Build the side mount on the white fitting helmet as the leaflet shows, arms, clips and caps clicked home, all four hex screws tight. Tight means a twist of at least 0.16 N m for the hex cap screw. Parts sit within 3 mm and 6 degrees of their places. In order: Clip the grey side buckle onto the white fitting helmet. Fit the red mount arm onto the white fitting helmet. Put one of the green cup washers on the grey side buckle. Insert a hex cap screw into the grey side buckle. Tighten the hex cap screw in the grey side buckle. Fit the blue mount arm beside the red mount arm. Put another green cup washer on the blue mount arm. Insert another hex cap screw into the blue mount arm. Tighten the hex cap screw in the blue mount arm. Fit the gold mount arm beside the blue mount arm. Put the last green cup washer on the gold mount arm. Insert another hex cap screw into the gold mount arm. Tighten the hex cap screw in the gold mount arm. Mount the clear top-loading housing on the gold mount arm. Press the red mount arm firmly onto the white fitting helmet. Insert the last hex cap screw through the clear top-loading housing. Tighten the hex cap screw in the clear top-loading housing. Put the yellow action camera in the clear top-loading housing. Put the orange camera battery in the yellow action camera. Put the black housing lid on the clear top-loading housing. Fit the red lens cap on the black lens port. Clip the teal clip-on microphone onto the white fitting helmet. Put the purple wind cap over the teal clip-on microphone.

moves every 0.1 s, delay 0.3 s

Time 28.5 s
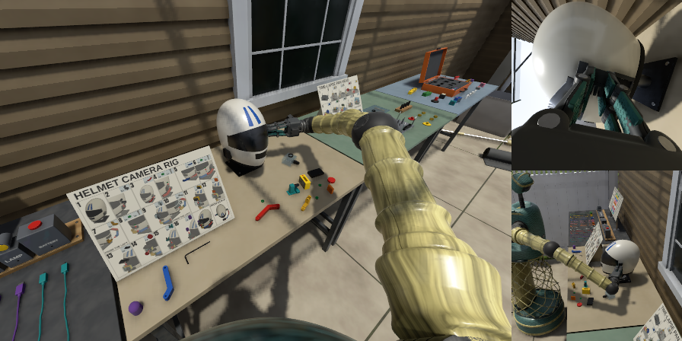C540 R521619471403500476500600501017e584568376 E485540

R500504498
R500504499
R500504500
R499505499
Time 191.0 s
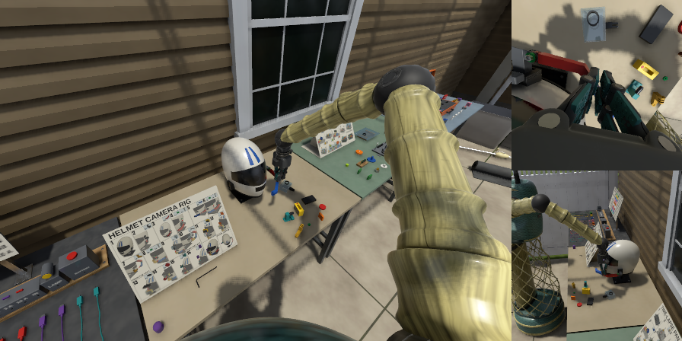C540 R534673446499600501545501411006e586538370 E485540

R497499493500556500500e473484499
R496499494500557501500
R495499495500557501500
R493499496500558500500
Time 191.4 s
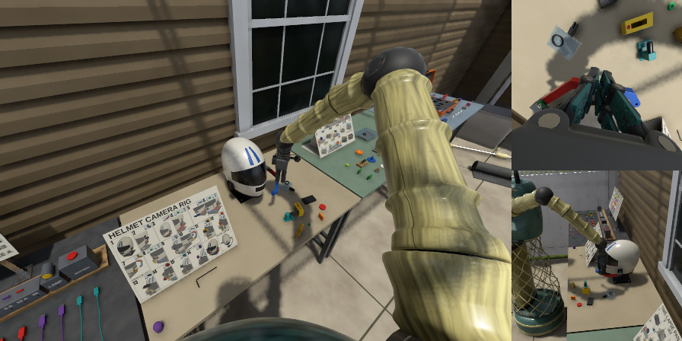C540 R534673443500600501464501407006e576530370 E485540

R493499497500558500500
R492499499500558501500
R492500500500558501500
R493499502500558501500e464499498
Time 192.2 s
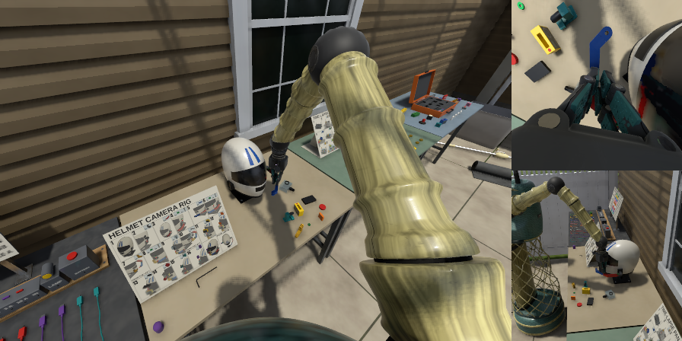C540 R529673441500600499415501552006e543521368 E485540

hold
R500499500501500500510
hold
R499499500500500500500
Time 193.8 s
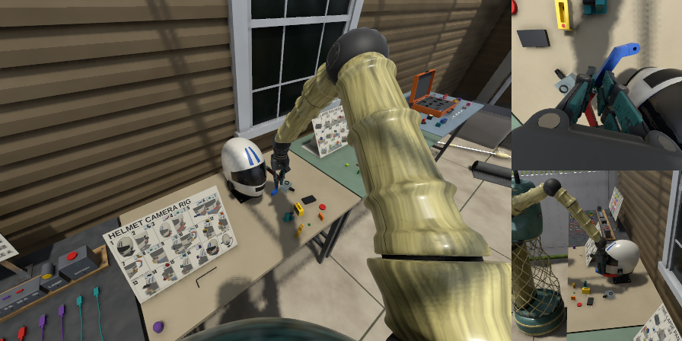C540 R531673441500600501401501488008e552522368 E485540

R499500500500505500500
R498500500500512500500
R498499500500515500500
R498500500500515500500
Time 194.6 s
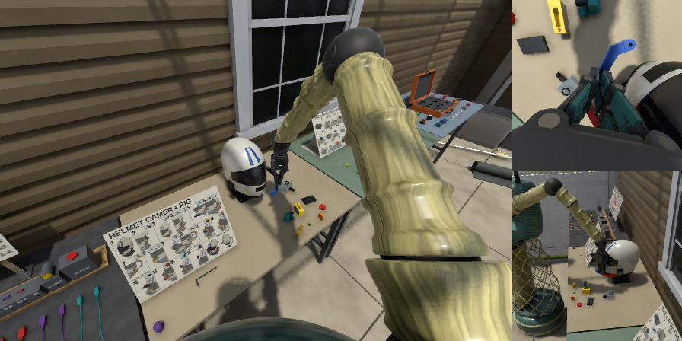C540 R530673441500600500400500504006e551521368 E485540

R500500500500500500510
hold
hold
hold
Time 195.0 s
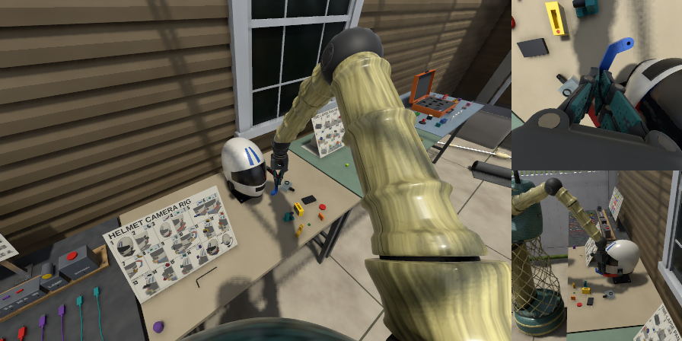C540 R530673441501600500400501506006e550521368 E485540

R500499499
R499497499
R499495499e505497499
R500492499e505495498
R502488498500501500500
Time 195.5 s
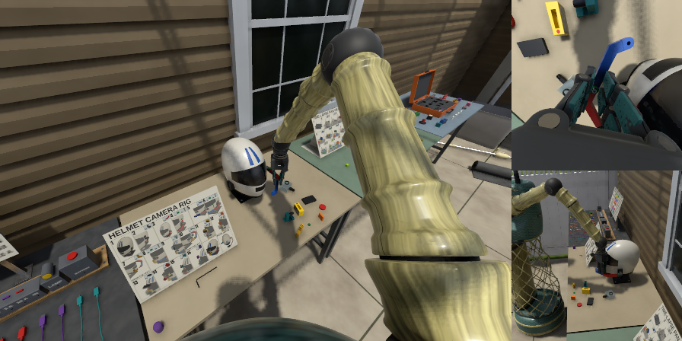C540 R530673441501600500400501506016e550521368 E485540

R505484492500502500500
R511483484500504500521
R518484472499508500500
R524488463498511500500
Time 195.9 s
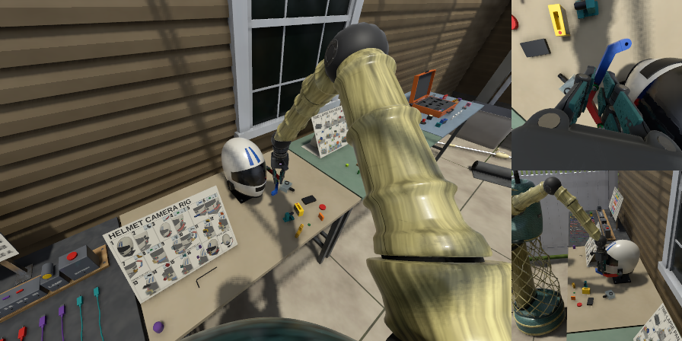C540 R530671440501600500400501506016e551519367 E485540

R527498455498514500500
R525511452499516500500
R521525454499517499500
R517536456499517499500
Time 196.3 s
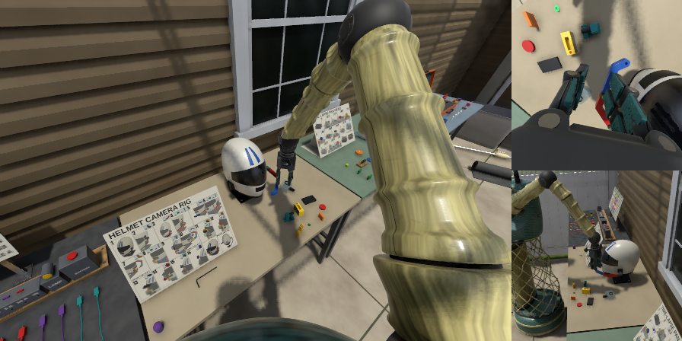C540 R538664429500600499402501517037e555508361 E485540

R515544459500516500500
R515546462501514500500
R515540467501511500500
R512531472501508500500
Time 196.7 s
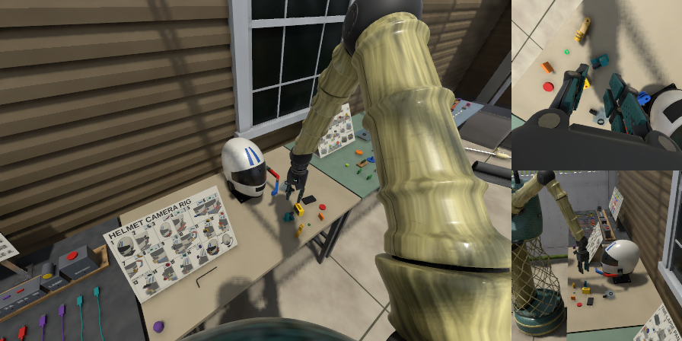C540 R546671411500600498408501539037e554506360 E485540

R508521480501506500500
R505512488
R502504494500501499500
hold
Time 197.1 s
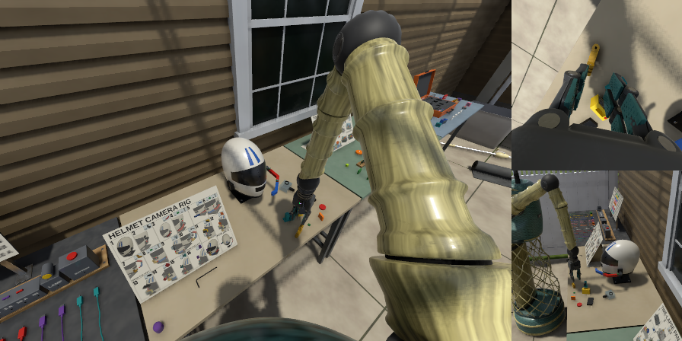C540 R553691394500600499418500557037e554516365 E485540

R499500500500500500500
hold
hold
R500499500
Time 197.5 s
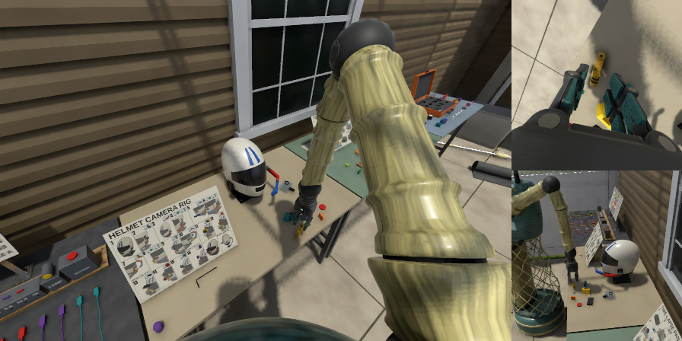C540 R555694391501600500420501559037e553518367 E485540

R500499500
R500499500
hold
hold
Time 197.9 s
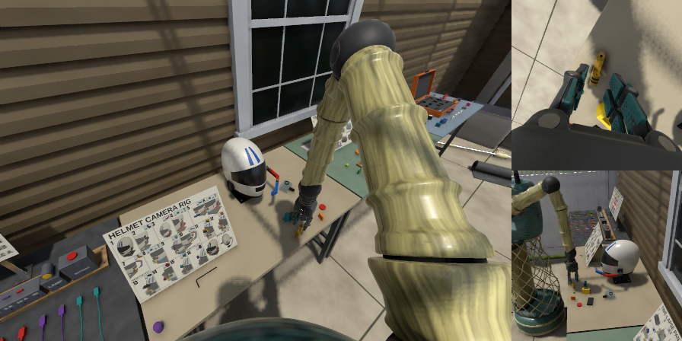C540 R555694391500600500420500559037e554518367 E485540

R501503500500501500500
R501507500
R501512499500501500500
R501516499
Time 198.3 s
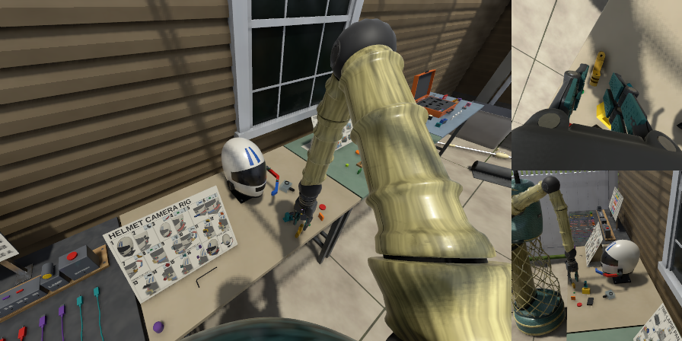C540 R555694391500600500420500559037e554518367 E485540

R501519500500501501500
R500520500
R500517500
R499514499
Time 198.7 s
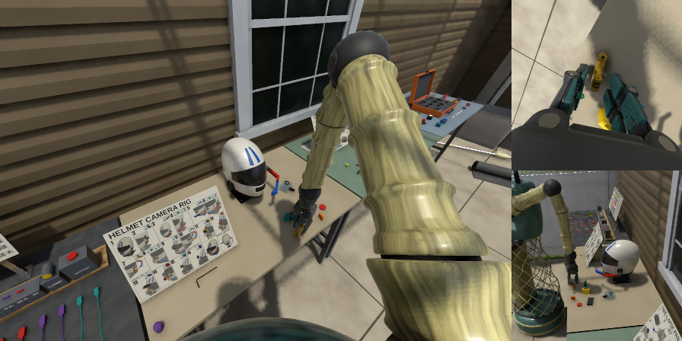C540 R556700391500600500420500561037e554523369 E485540

R499509499
R499506499
hold
hold
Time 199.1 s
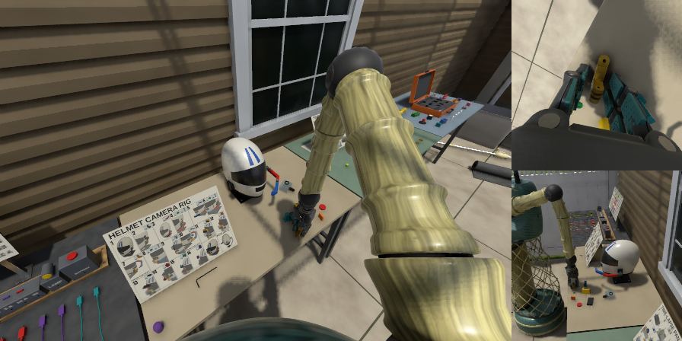C540 R556707391500600500421500561037e555530372 E485540

R500499501
hold
R500500500
R500501499
R500502499
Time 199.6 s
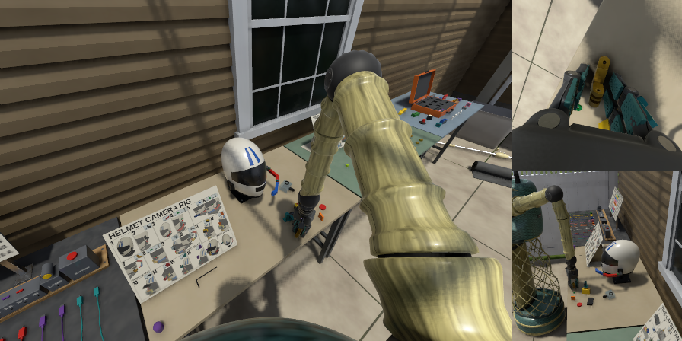C540 R556709391500600500421500561037e555532372 E485540

R500504500
R499505500
R499505500
R500500500
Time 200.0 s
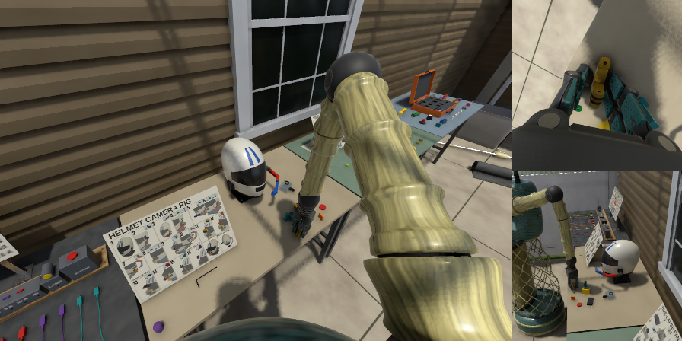C540 R556709391500600500421500561037e555532372 E485540

hold
R500500499
hold
hold
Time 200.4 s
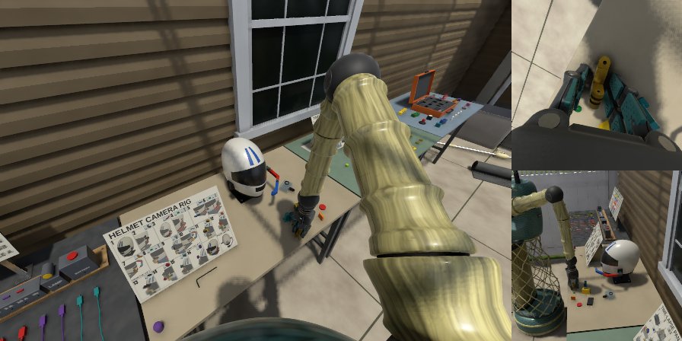C540 R556710391500600500421500561037e555533373 E485540

hold
R500498500
R500497500500500500463
hold
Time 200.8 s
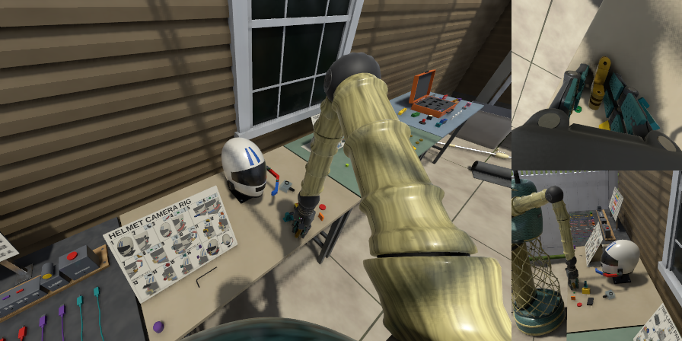C540 R556710391500600500421500561037e555533373 E485540

R499498500
hold
hold
R500500500
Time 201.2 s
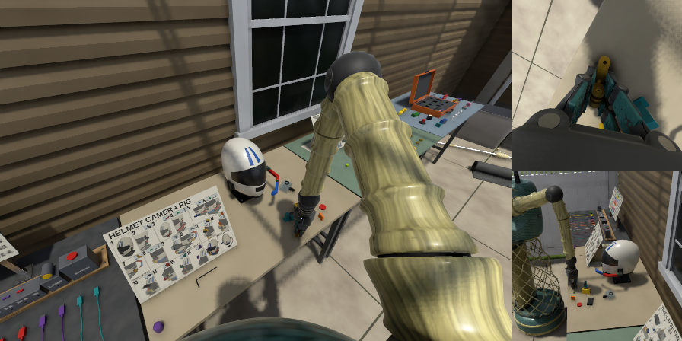C540 R556709391500600500421500561014e555532372 E485540

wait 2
R500496500
R499492499
R498487498500495500500
R496482497500489499500
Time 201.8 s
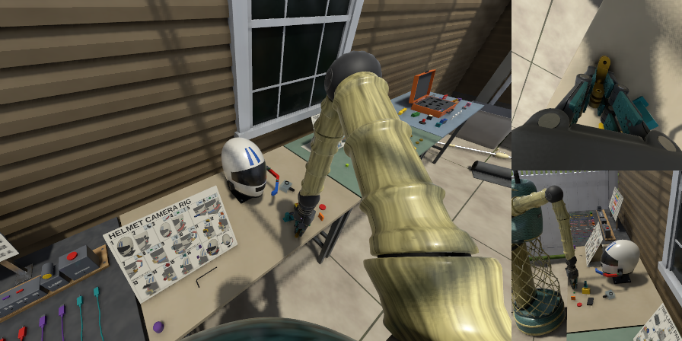C540 R556709391500600500421500561014e555532372 E485540

R492478496500481499500
R489477496500473499500
R485478497499466499500
R482479499499461499500
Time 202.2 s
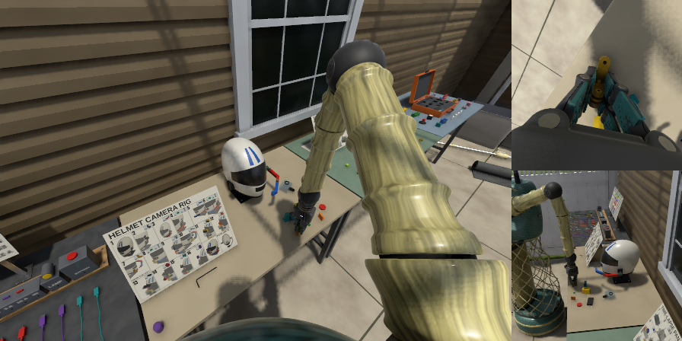C540 R555704390500600500416500554014e554527370 E485540

R480481503500460499500
R478484505499460500500
R476485508499459500500
R476486510500459499500
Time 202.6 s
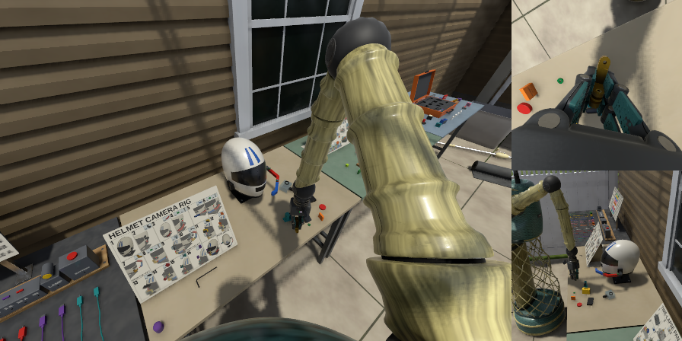C540 R548693390501600500400501499014e551518366 E485540

R475488513500460500500
R473489516499460500500
R474490518499460500500e521504502
R475491519500460500500e523509504
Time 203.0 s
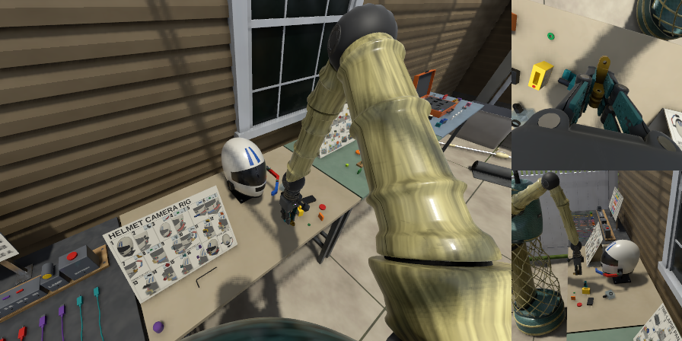C540 R537686393501600500420501440014e550513364 E485540

R474491520500459500500
R474492521500459500500
R475493521500460501500
R477494521500461501500
